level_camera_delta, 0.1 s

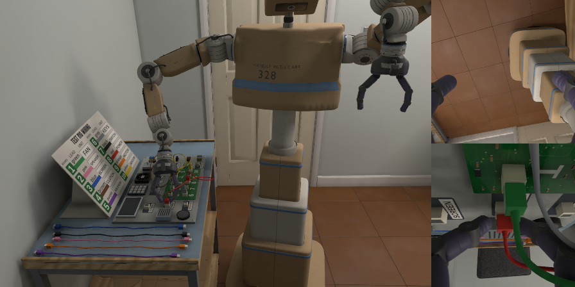R -218 733 1026, 5 75 -66, 100 -7 -1, 21, tips 0 -20 146, 0 18 146. L 467 356 912, 0 100 0, -96 0 27, 97, tips 0 58 146, 0 -56 147. Base. Camera 772, -2 45 89, 100 5 0

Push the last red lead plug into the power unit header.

R499500500500500500509t500497501i500505501 L499500500500500500486t500495500i500511500 B500500500
